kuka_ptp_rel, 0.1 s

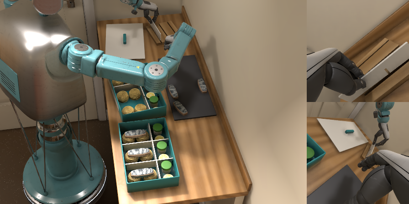R joints 85 62 -71 89 109 -70 -46, 523 -299 117, 0 0 -100, 36 93 0, 96, tips 15 -11 123, 21 105 124, 4 105 125. L joints 98 9 -104 58 67 -40 44, 694 16 65, 12 -4 -99, -93 35 -13, 0, tips 15 -40 123, 21 -52 125, 4 -53 125. Torso joints 276. Base. Camera -600 -1376 1386, 48 51 -71, 73 -68 0

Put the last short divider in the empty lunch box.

L: PTP_REL {A1 0.74, A2 0.24, A3 0.60, A4 0.41, A5 0.58, A6 -0.89, A7 -0.53}
L: GRIP(0.4)
